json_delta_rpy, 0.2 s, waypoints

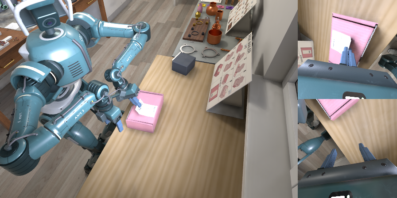R 345 -228 171, 10 0 -100, 91 -39 9, 70. L 395 -41 98, 50 -2 -87, -87 4 -50, 0. Base. Camera 637 -658 862, -19 65 -74, 97 23 -5

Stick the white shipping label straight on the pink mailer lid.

{"left": {"position": {"x": -0.8, "y": 0.2, "z": -6.5}}}
